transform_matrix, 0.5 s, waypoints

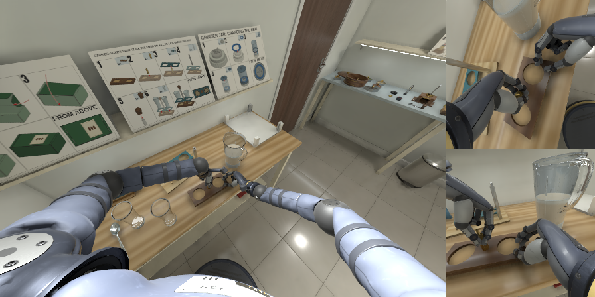R 543 87 34, -6 73 -68, 93 29 23, 12, tips 16 34 124, 23 61 126, 7 61 126, -10 40 66, -21 39 60. L 489 172 58, -34 -3 -94, -93 -10 34, 0, tips 23 -44 121, 28 -55 125, 4 -59 125, -10 -41 57, -21 -41 52. Base. Head 11 48. Camera 122 15 778, 66 13 -74, 20 -98 0
right matrix: -0.369 0.927 -0.062 0.543 0.615 0.294 0.731 0.087 0.696 0.232 -0.679 0.034; gripper: 0.012; thumb: 0.016 0.034 0.124; index: 0.023 0.061 0.126; middle: 0.007 0.061 0.126; ring: -0.010 0.040 0.066; little: -0.021 0.039 0.060
left matrix: 0.107 -0.934 -0.340 0.489 -0.994 -0.104 -0.025 0.172 -0.012 0.341 -0.940 0.058; gripper: 0.000; thumb: 0.023 -0.044 0.121; index: 0.028 -0.055 0.125; middle: 0.004 -0.059 0.125; ring: -0.010 -0.041 0.057; little: -0.021 -0.041 0.052
base: 0.000 0.000 0.000
head: 0.200 0.834

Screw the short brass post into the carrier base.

right matrix: -0.362 0.929 -0.074 0.540 0.627 0.301 0.718 0.085 0.690 0.214 -0.692 0.020; gripper: 0.024; thumb: 0.004 0.022 0.126; middle: 0.006 0.059 0.126
left matrix: -0.522 -0.801 -0.294 0.494 -0.853 0.491 0.178 0.170 0.001 0.344 -0.939 0.057; thumb: 0.020 -0.070 0.106; index: 0.020 -0.035 0.117; middle: 0.005 -0.040 0.115; ring: -0.010 -0.043 0.056
base: 0.000 0.000 -0.001
